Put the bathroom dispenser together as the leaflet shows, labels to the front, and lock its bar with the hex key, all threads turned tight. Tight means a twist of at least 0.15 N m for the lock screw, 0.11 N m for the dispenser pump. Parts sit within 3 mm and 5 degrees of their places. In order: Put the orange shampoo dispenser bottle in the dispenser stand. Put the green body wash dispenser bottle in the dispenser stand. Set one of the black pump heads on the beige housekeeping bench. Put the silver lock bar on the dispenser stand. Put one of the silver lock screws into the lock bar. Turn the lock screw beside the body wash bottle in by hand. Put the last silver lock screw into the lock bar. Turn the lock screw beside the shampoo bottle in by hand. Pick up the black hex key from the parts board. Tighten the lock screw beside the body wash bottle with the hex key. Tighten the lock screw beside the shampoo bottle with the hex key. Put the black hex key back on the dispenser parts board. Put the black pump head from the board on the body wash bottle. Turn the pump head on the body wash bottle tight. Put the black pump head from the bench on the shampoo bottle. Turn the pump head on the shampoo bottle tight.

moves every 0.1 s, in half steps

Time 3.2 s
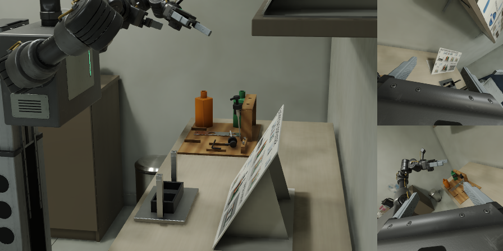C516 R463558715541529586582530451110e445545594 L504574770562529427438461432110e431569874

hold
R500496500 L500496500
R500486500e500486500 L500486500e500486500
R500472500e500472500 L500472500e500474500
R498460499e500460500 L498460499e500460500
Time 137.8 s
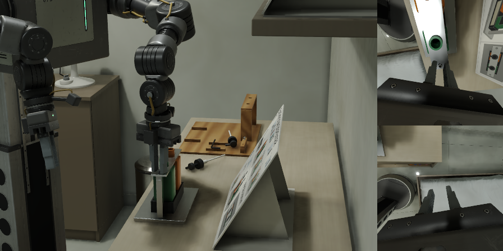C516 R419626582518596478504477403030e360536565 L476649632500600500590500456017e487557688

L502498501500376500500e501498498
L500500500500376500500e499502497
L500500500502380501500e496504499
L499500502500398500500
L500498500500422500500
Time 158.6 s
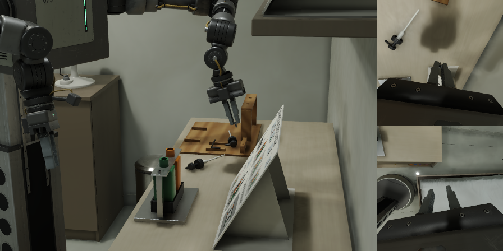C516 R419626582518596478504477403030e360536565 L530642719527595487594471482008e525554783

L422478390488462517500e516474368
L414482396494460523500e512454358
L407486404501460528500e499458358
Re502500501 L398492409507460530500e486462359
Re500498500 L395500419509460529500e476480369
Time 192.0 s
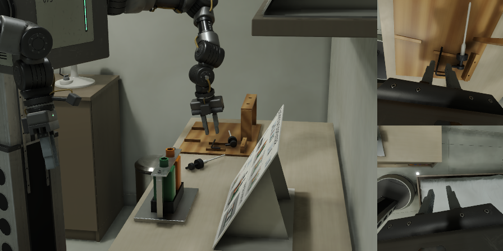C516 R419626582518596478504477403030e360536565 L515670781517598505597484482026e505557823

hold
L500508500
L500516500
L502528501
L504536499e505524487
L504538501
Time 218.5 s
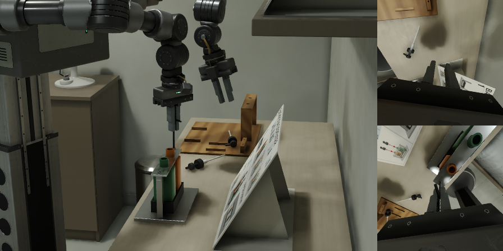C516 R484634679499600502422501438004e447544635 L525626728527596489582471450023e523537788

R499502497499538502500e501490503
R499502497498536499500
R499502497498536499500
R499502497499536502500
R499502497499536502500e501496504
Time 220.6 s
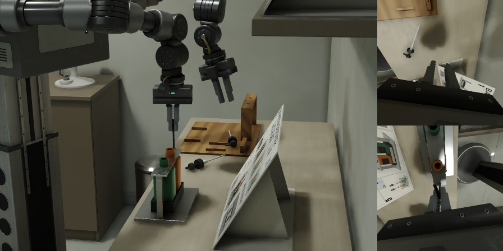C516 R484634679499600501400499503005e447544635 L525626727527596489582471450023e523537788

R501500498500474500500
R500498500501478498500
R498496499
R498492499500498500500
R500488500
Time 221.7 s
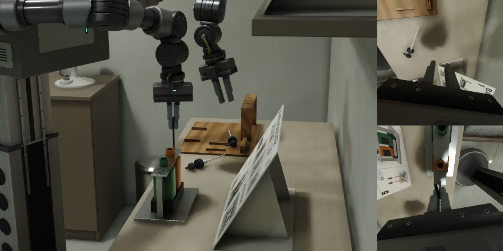C516 R484632679500600502401500490004e447542634 L525626727526596488582472450023e523537788

R481470489517496487500 L469488443485514524500
R471456481526492480500 L455482416479520535500
R460442475538488471500 L438474393473524546500
R453434471544486465500 L425468383473528554500e508510471
R449436471545488463500 L412466382477530560500e513510450
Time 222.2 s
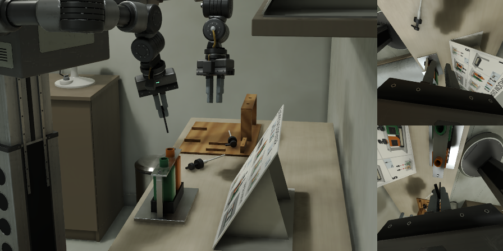C516 R476621674519594526404524485004e433541605 L513621706491595470579488440023e524539785

R454442475540490465500 L407462389481530561500e515512433
R465458484529492472500 L398462399486530565500
R480472491517494481500 L396462409490530564500
R490488499 L404466424494528559500
R497496501 L416468437497524550500
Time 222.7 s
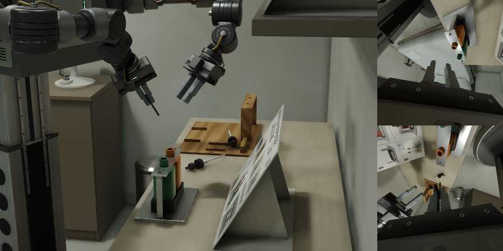C516 R468611670536581547412547487004e414547584 L488612681437572471559519422023e527545764

R499500502502500501500 L439478457500518536500
L458486475500512523500
R498500499 L479492488
L492496497499502504500
hold
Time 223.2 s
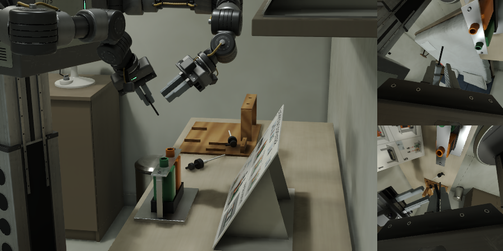C516 R468611670536580548412547488004e413548584 L478609675423559478547529417023e526549754

hold
hold
L495502496
L491506497
L481512493
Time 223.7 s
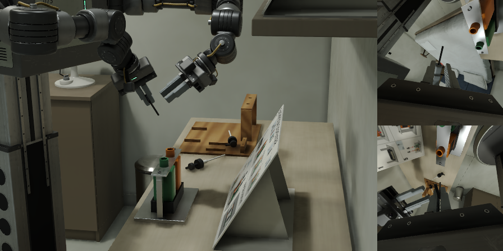C516 R468611670536580548412546488004e413548584 L478609675422559478546529416023e526550754

L475520493
L469524491502498501500
L469524491e500518489
L471520492e500514489
L479516495e499510491
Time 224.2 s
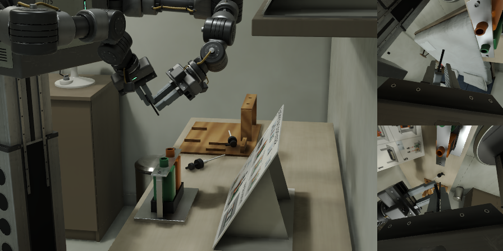C516 R469611670536580548412546488004e413548584 L470615673422559478547530417023e526554752

L487508495
L492504497
hold
hold
hold
L500500500500500500477
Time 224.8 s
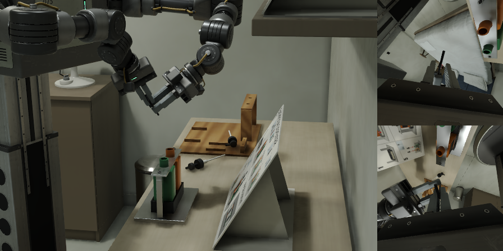C516 R469611670536580548412546488004e413548584 L469616672423559477547530417023e526555751

hold
hold
hold
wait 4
R499500502500500500540
R499500502500500500540
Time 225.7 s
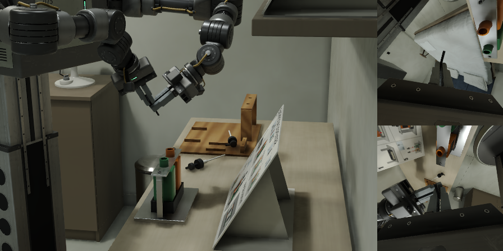C516 R469611670536580547412547488004e413548584 L469616672422559478547530417004e526555751

R499500502500500500540
R500500500500500500540
hold
hold
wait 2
R498496499
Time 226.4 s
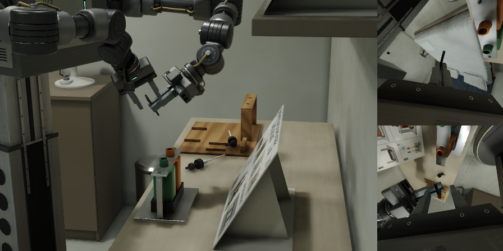C516 R469611670536580547412547488048e414548584 L469616672423559477547530417004e526555751

R496490494
R491480488
R484466480e475468481
R481458476e472460482 L505502504
R480454474 L515508512499496496500
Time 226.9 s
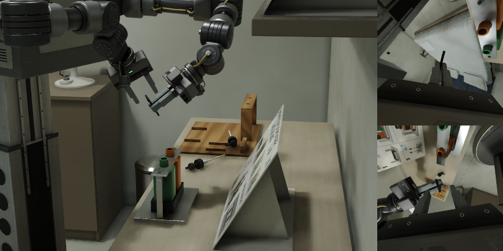C516 R466605667536580547412547488048e409542581 L469616672422559477547530417004e526555751

R483460477 L536518525498490489500
R487472483 L561534543496484482500
R494484494 L583544561496480475500
L596554576498474470500e500492602
L599558587501472466500e491490611
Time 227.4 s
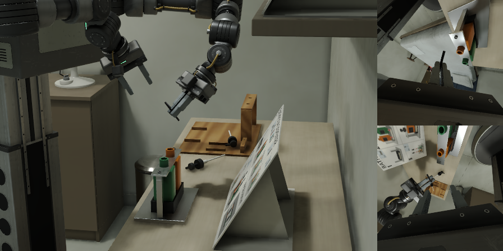C516 R463598663536580547412547488048e405538579 L485625684438570465563519425004e526555768

L596558595504472465500e484494611
L586558600506472466500e480498605
L581560607509472467500
L572560614511474468500
L564560620515474469500
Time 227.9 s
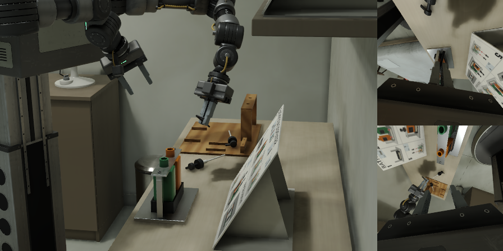C516 R463598663536580547412547488048e405538579 L507640710470586458582501443004e521555795

L552560624519474471500
L545560626521474471500
L537560631524474474500e462504572
L526560632525474477500e464504560
L515560634529474478500e467506552
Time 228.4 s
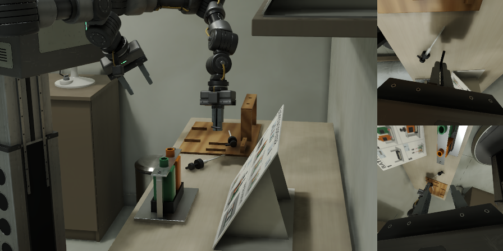C516 R463599663536580547412547488048e405538579 L519655742500596471592489462004e512556814

L505560637530474481500e468510542
L497560630531474485500e477510530
L489560623529476489500
L485558603527480490500
L485554579521484495500
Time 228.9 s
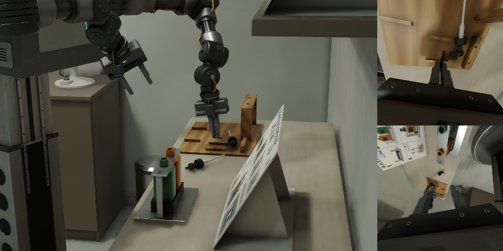C516 R463598663536580547412547488048e405538579 L518671774516599498596484478004e506559822

L490544552514490496500
L495528528507494498500
L496516511
hold
hold
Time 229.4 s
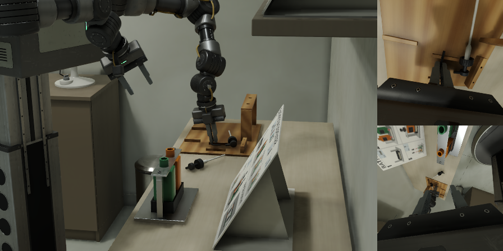C516 R463598663536580547412547488048e405538579 L516678782517598505597484482004e506563821

L500498500
hold
L500500500
L500504500
L500508500
L500508500
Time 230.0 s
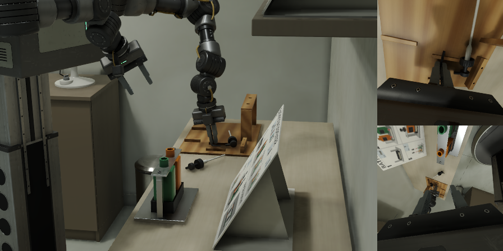C516 R463598663536580547412547488048e405538579 L516679782517598505597484482004e507563821

L498508499
L498508499
L500510500
L500510500
L500508500
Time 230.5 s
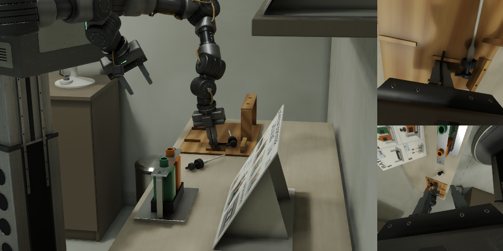C516 R463598663536580547412547488048e405538579 L516681782518598505597484482004e507564820

L500500500
hold
hold
hold
hold
hold
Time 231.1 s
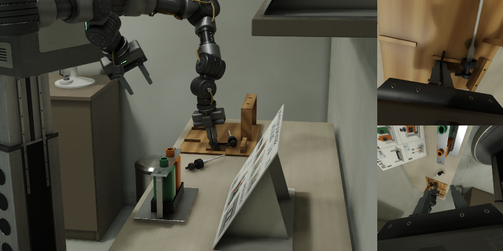C516 R463598663536580547412547488048e405538579 L516681782517598505597484482004e507564820

L500500500500500500519
hold
hold
hold
L498498499
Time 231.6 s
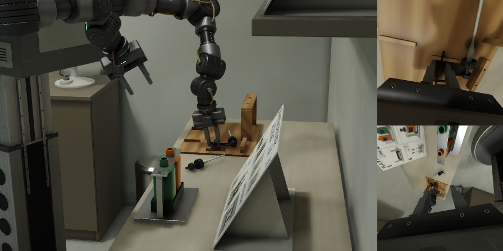C516 R463598663536580547412547488048e405538579 L516681782517598505597484482023e507564820

L496488499
L498474499501498498500
L503456503503496497500
L510446508504490495500
L528446516504482489500
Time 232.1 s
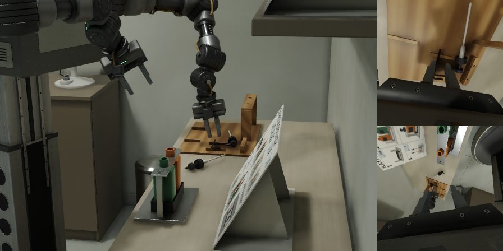C516 R463598663536580547412547488048e405538579 L518671783520598508597481487023e505561823

L544456526505474485500
L551476530508474484500
L551492529507476486500
L538504520504482489500
L523506512503490492500
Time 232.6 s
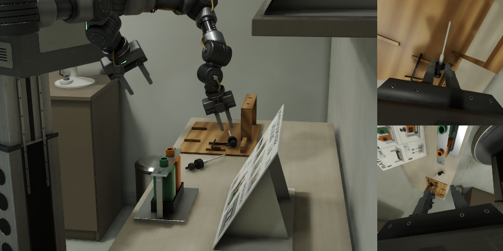C516 R463599663536580547412546488048e405538579 L529668789529594517595470505023e505559824

L509504505501496496500
L501500503
hold
hold
hold
L503504499501500504500
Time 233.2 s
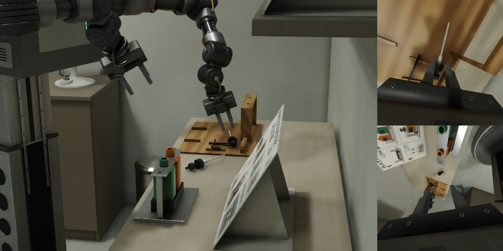C516 R463598663536580547412547488048e405538579 L529668789530594517595469505023e505559824

L504508499499500508500
L508518501500500513500
L511528504500502517500
L513536507500502517500
L513540507499502515500
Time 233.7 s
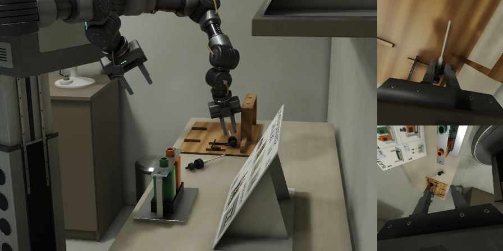C516 R463598663536580547412547488048e405538579 L532673790519597517598480504023e508561820

L508538507499500508500e514512477
L506530506501500504500
L503518503
L501510503
hold
